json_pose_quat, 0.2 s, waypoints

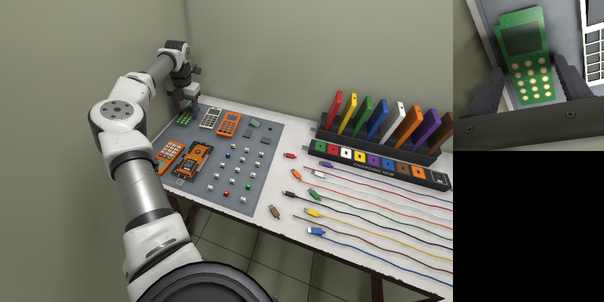R 920 -35 23, 0 0 -100, -57 -82 0, 63. Base. Camera 247 -20 513, 66 -17 -74, -25 -97 0
{"arm": {"position": [0.920, -0.035, 0.023], "rotation": [0.000, 0.955, -0.296, 0.001], "gripper": 0.063}, "base": [0.000, 0.000, 0.000]}

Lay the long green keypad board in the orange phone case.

{"arm": {"position": [0.920, -0.035, 0.019]}}
